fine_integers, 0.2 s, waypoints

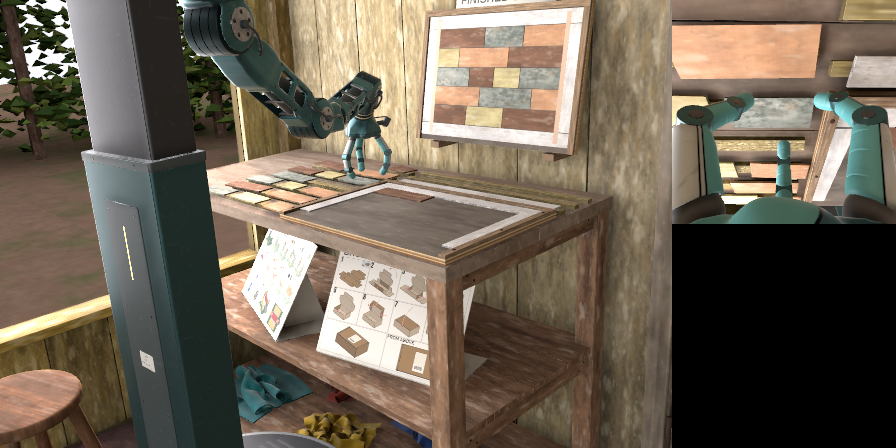R 637 168 43, 0 0 -100, -57 -82 1, 79, tips 0 -48 152, 42 24 152, -42 24 152. Base. Camera -708 -1062 452, 67 68 -29, 69 -72 -8
63694,16821,4322,29925,-9365,-38,7946,0,-4792,15229,4166,2405,15210,-4162,2403,15249,0,0,0

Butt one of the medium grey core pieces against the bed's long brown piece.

64195,18485,4311,29966,-9391,129,7975,0,-4779,15231,4186,2444,15214,-4175,2453,15252,16,0,-3
